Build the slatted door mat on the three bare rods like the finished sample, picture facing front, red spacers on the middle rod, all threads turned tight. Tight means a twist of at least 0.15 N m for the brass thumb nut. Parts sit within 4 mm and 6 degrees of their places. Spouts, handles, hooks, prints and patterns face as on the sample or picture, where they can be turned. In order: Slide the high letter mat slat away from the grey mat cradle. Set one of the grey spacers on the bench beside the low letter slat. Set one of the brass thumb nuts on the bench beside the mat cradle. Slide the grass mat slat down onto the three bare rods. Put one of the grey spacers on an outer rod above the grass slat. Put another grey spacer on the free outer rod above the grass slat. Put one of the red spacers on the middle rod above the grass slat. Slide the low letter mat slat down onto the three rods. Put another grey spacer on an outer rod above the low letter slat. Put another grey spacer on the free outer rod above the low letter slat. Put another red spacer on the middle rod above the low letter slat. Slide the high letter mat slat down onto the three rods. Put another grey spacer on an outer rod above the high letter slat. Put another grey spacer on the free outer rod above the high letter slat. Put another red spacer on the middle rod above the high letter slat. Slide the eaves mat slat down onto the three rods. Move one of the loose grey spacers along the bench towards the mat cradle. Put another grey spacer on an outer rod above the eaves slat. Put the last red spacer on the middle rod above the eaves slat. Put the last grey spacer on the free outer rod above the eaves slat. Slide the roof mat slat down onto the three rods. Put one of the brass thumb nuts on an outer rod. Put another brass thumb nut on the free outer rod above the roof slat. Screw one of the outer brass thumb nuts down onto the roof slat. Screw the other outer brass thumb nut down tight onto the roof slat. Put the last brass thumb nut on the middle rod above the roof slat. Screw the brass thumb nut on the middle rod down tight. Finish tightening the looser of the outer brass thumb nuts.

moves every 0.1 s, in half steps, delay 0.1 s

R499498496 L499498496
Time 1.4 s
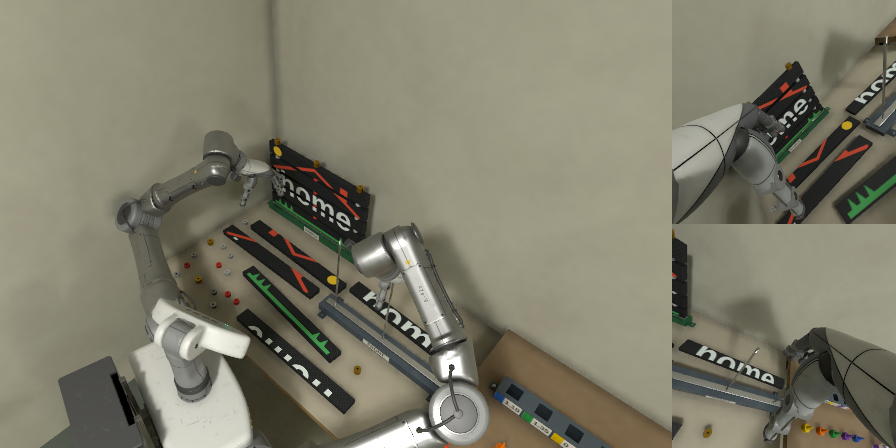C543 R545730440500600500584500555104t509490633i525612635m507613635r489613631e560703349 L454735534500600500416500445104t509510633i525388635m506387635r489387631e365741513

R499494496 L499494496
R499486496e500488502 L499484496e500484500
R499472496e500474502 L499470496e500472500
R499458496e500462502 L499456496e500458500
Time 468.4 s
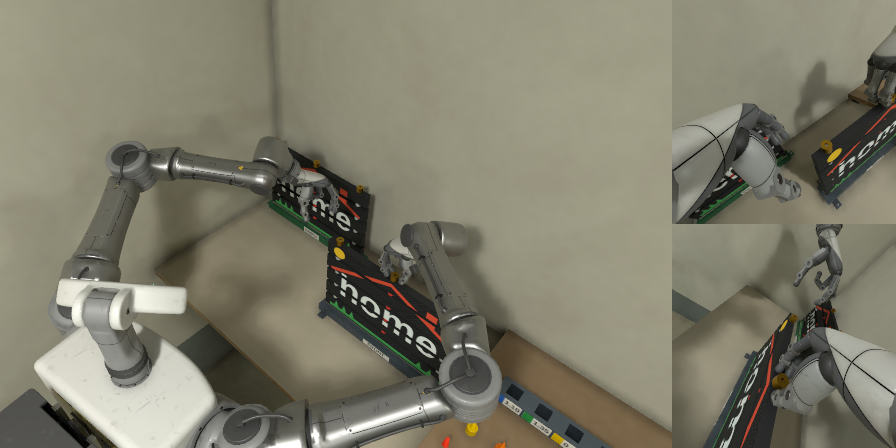C543 R548735458501600500422501562026t515529634i526572635m507572635r489544572e561689358 L498723504515597479418500442068t512491634i526407636m507407636r489456571e379682496

R491496498498382500500e464526631
R492498500498398500500t501504500i499498501m500497501e456510615
R494496499498428502500t501505500i499496501m500496501e462504587
R495498497498458500500t501505500i500495500m500495500
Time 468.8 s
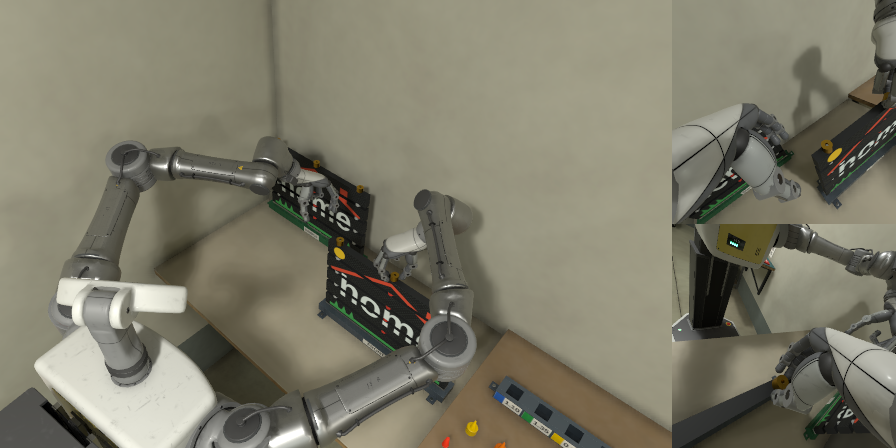C543 R547735458500600501400500493021t516532635i525569636m507569636r489544572e554692378 L497723504515597479418500442068t512491634i526407636m507407636r489456571e379682496

R497498495498482500500t500501499i500498499m500499499
R497498497t501509497i500496498m500497498r500500498
Rt502518494i499493498m499493497r500500497
Rt503527490i498488496m499488495r500500497
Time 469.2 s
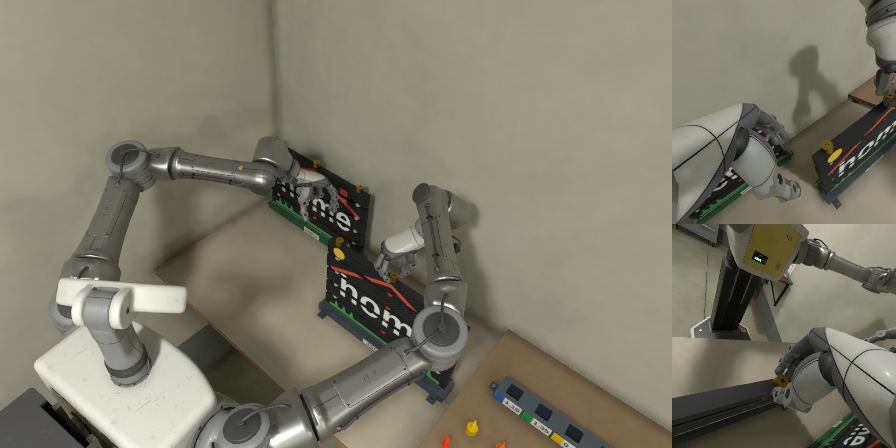C543 R547735458499600500401499489013t516536633i526566635m506565634r489544569e553693381 L498723504515597479418500442068t512491634i526407636m507407636r489456571e379682496

Rt503532485i497484494m499486493r500500497
R495496497500512498500t503531486m500488494r500500497
R494496499500532498500t503530487m500487494r500500497
R496496499500566500500t503528488m500488495r500500497e524492443
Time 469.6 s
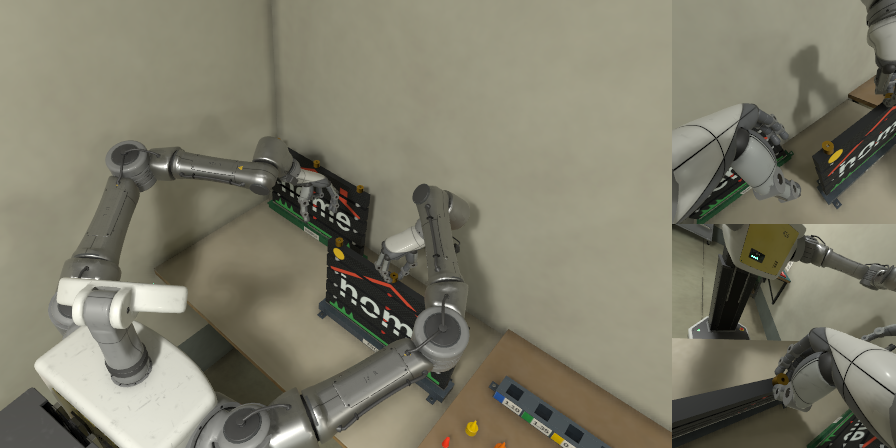C543 R547735458500600499400500504012t516537633i525565634m507564634r489544566e554692378 L498723504515597479418500442068t512491634i526407636m507407636r489456571e379682496

R496496499502598500500t502526489i498487495m499489495r500501497
R496496499502616500500t502524491i498489496m499491496r500501497e530472390
R496496499502620500500t501521492i498490497m500492497r500501497
R496496499502614502500t501520493i498491497m500493497
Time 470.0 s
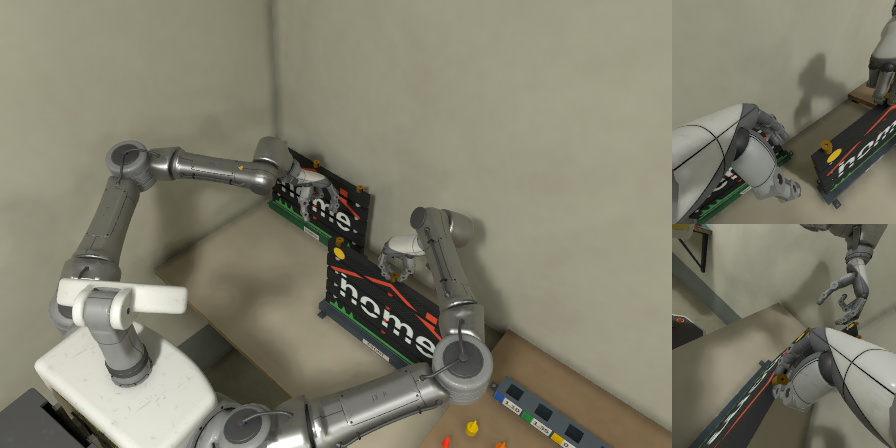C543 R547735458501600499435501576012t516537633i526565635m506564634r489545562e560686357 L498722503515597479418500442068t512491634i526407636m507407636r489456571e379682496

R496498499502606502500t501518493i498491497m500494497r500501498e497450431
R496498499502600500500t501517494i498492497
R496496499502598500500t500517495m500494498r500502499
R496496499502598500500t501519493i498490497m500493497e489468496
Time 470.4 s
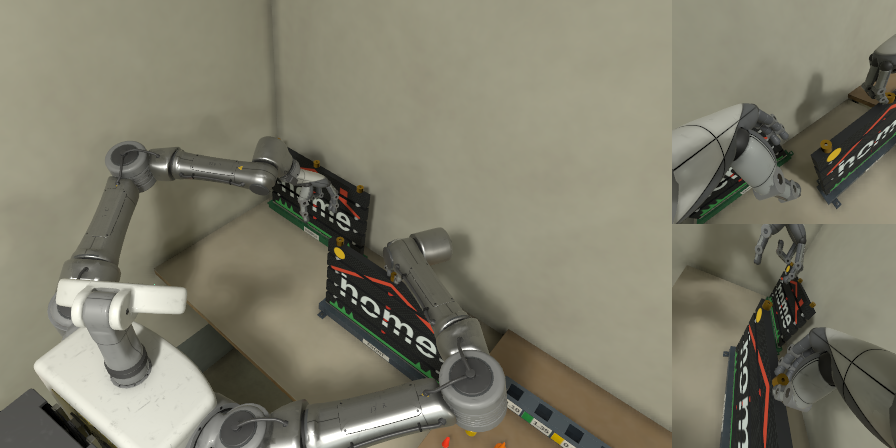C543 R547735458500600499492501600013t516537633i525566635m506565634r489546560e559677345 L497722504515597479418500442068t512491634i526407636m507407636r489456571e379682496

R496498499502604500500t501521493m500492497
R496498501502610498500t500519493
R498498500502616498500t500518494m500493497
R498498500500620498500t500517494e474478592
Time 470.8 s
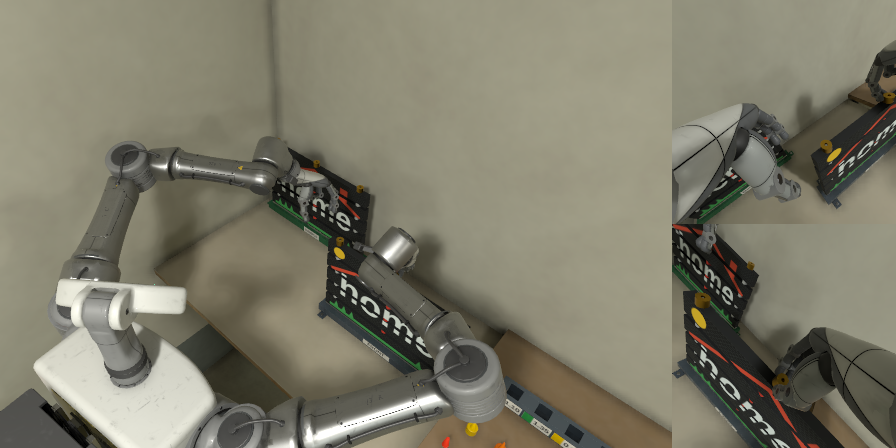C543 R547735458499600500564501577012t516537634i525566635m506565634r489547560e557673352 L497722504515597479418500442068t512491634i526407636m507407636r489456571e379682496

R500498500500622498500t500517494i499490497
R500498498500622498500t500516494i499491497m500494498e450470614
R499496496498620498500t500516494e442470614
R499496496498618498500t499514495i498493497m500495498
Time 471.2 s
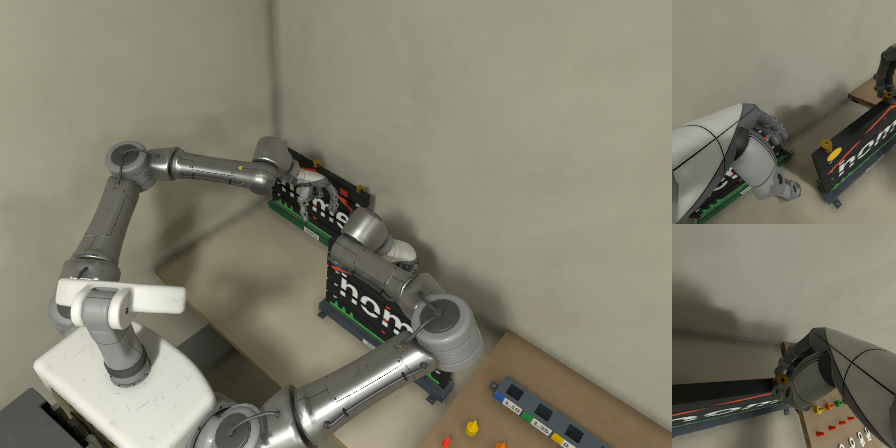C543 R547735458499600501600501501012t516536634i526565635m506564634r489547560e548667372 L497723504515597479418500442068t512491634i526407636m507407636r489456571e379682496

R499496496497596497500t500506498i499497499m500498499e444482587
R499496496497566497500t500501500i500501500m500501500e444470562
R501496494498534498500t500501500
Rt500501500i500501500m500501500
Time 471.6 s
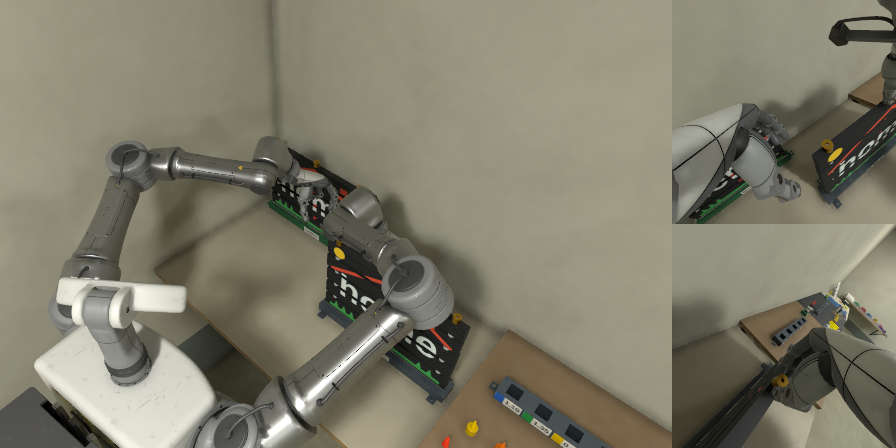C543 R547735458500600500587500452016t516534634i526567635m506565634r489547560e538662384 L497723504515597479418500443068t512491634i526407636m507407636r489456571e379682496

R501498496t500500499i500501500m500501500
Rt500499499i500503500m500503500
Rt500498499i500504500m500504500
R500498498500498500500t500498500
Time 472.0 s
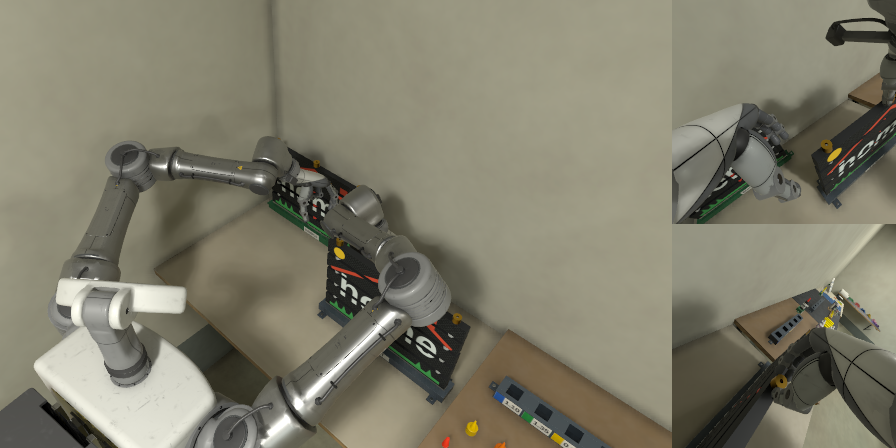C543 R547735458500600500587500451021t516532633i526569635m506568634r489547560e538662385 L497723504515597479418500442068t512491634i526407636m507407636r489456571e379682496

R498498498500484500500e503500495
R498498498500462500500m500501500r500499502
R500498498500430500500t500499500i500501500m500502500r500497506
R501498496502402500500m500502501r500497507e544504424
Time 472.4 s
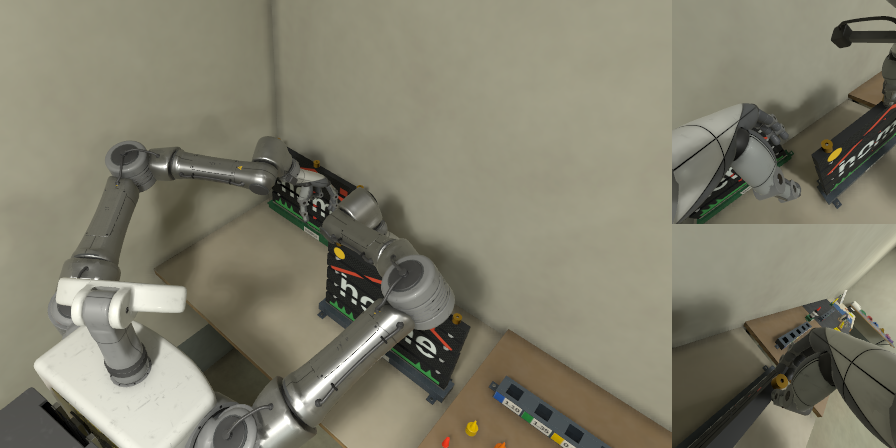C543 R547735458500600499599500485025t515530634i526571635m506571634r489545564e541661379 L497723504515597479418500442068t512491634i526407636m507407636r489456571e379682496

R501498496502386502500t500499501r500498507
R499498496500382502500r500499505e551522400
R500500498500382502500
R498500498502382502500r500500502e540532407
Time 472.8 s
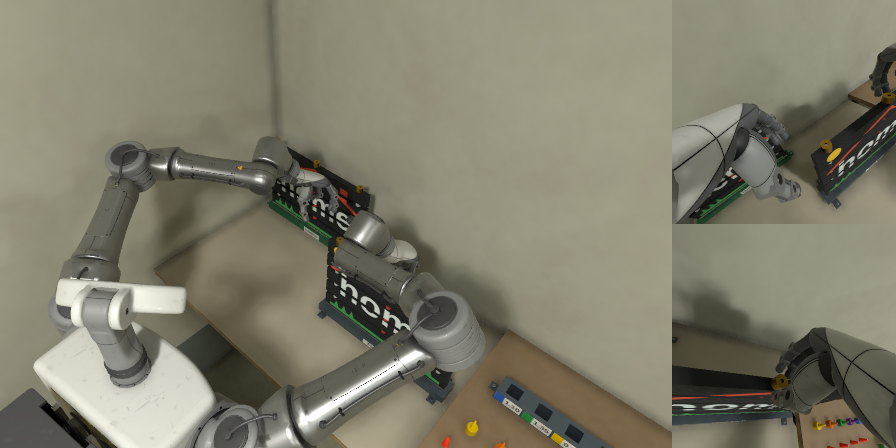C543 R547735458500600498583501556026t515530635i526572635m506572635r489543570e551665359 L497722503515597479418500442068t512491634i526407636m507407636r489456571e379683496

R498498498502384502500
R497496497502386502500
R500496498502394502500
R500496500503404503500
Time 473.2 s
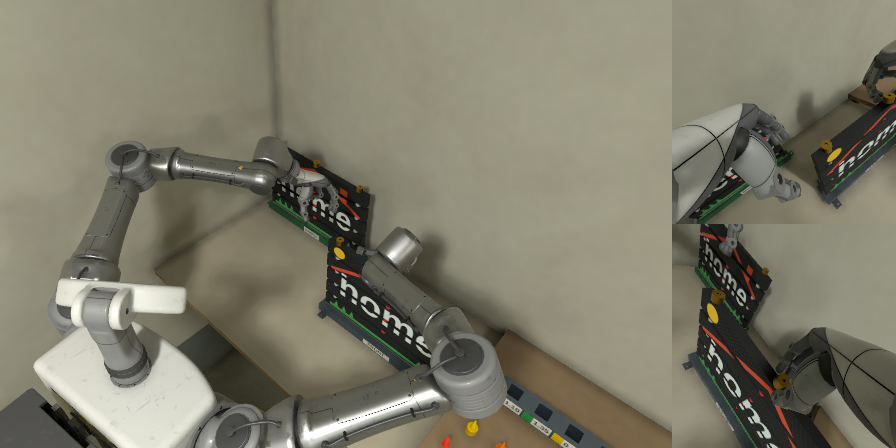C543 R547735458501600498517501599026t515530635i526572635m506572635r489543571e556669346 L498722503515597479418500442068t512491634i526407636m507407636r489456571e379682496

R498496502503408503500e517544511
R497496503502404502500e527582529
R498498498500398502500e524594552
R499500496498392502500
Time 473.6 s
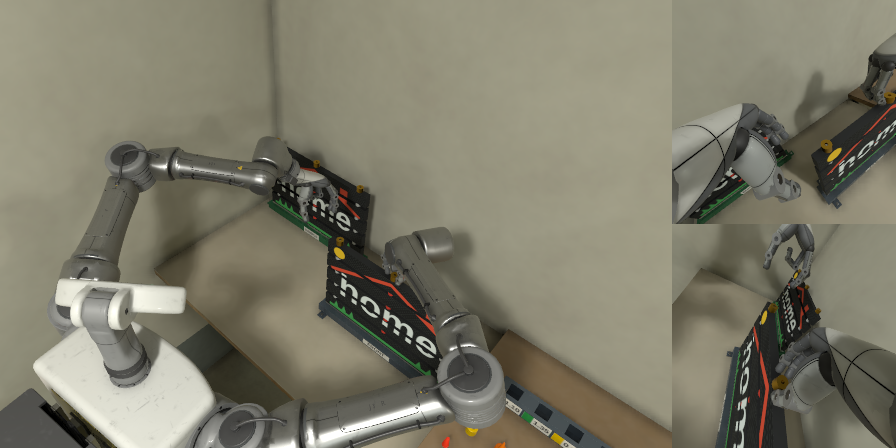C543 R547735458501600500450501587026t515530635i526572635m506572635r489543571e560682350 L497723504515597479418500442068t512491634i526407636m507407636r489456571e379682496

R496498499498384502500
R492496500498380502500
R492496500498386502500t501503500m500498500e465530627
R494498499498412502500t501506500i500497501m500495500e464516605
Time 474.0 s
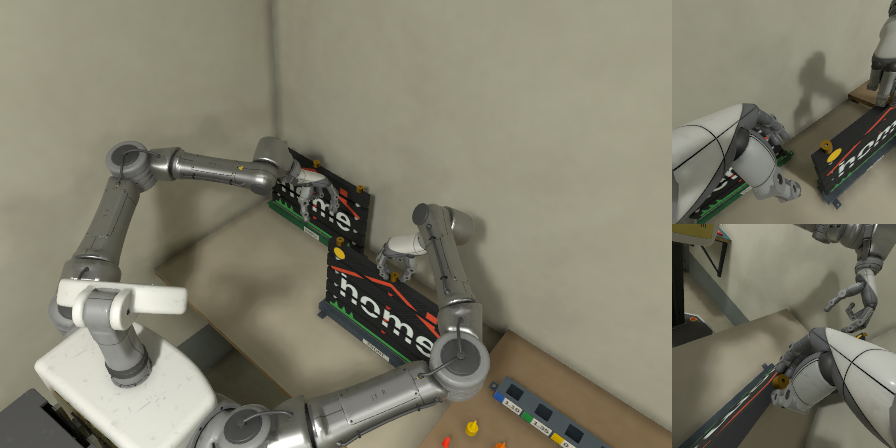C543 R547735458500600501401500514024t515531635i526572635m506571635r489543571e557692370 L498723504515597479418500442068t512491634i526407636m507407636r489456571e379682496

R495498497498442500500t501506500
R495496495498472500500t500501500i500496500m500495500
R495496497498490500500t500503499i500498499m500499500
Rt501508498i499497499m500498499r500500499
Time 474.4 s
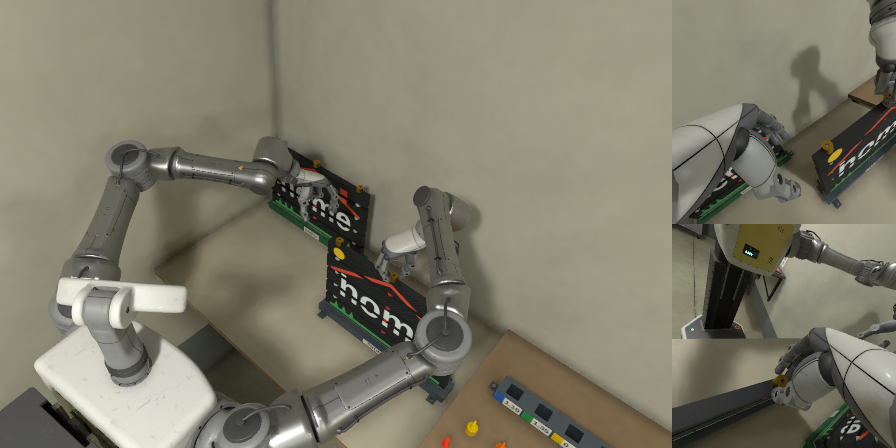C543 R547735458500600501400500496018t516533635i526568635m506566635r489543571e554692378 L498723503515597479418500442068t512491634i526407636m507407636r489456571e379682496

Rt502515496i499495499m500496498r500500497
Rt501514496i499495499m500495498
Rt501514495i499495498m500494497r500500497
R496498499500508500500t501516495i499494498m500493497r500500497
